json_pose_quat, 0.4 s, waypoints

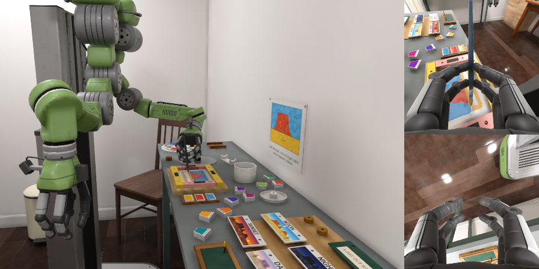R 115 -596 96, 0 0 -100, 18 98 0, 30, tips 18 -23 147, 18 22 146, -18 23 147, -18 -23 147. L 345 -60 95, -14 -85 -50, -99 17 0, 3, tips 19 8 146, 18 -11 146, -18 -11 146, -18 9 146. Base. Camera 381 -1184 413, 2 98 -20, 100 -2 1
{"right": {"position": [0.115, -0.596, 0.096], "rotation": [0.000, -0.089, -0.996, -0.001], "gripper": 0.030, "thumb": [0.018, -0.023, 0.147], "index": [0.018, 0.022, 0.146], "middle": [-0.018, 0.023, 0.147], "ring": [-0.018, -0.023, 0.147]}, "left": {"position": [0.345, -0.060, 0.095], "rotation": [0.382, 0.558, -0.662, 0.324], "gripper": 0.003, "thumb": [0.019, 0.008, 0.146], "index": [0.018, -0.011, 0.146], "middle": [-0.018, -0.011, 0.146], "ring": [-0.018, 0.009, 0.146]}, "base": [0.000, 0.000, 0.000]}

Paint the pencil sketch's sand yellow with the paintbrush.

{"right": {"position": [0.116, -0.596, 0.096], "gripper": 0.029, "index": [0.018, 0.021, 0.146], "middle": [-0.018, 0.021, 0.146], "ring": [-0.018, -0.022, 0.146]}, "left": {"position": [0.338, -0.067, 0.093], "rotation": [0.385, 0.558, -0.660, 0.323], "gripper": 0.000, "thumb": [0.018, -0.018, 0.130], "index": [0.019, 0.027, 0.120], "middle": [-0.017, 0.024, 0.124], "ring": [-0.017, -0.026, 0.123]}}
